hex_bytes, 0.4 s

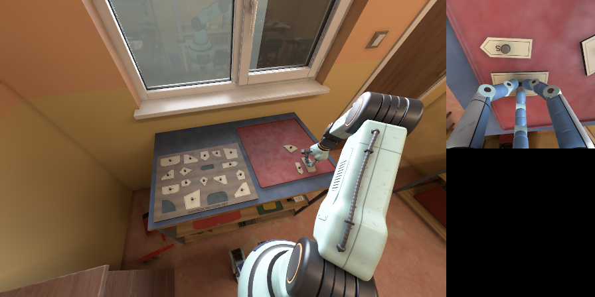R 504 728 472, 0 100 1, 44 -1 90, 9, tips 0 -13 147, 10 6 148, -12 7 147. Base. Head -13 52. Camera 754, 0 78 62, 100 0 0

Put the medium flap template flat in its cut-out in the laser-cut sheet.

80C7FB78D800800800FFF80087E79E75A7A37748B579277E800800800800800
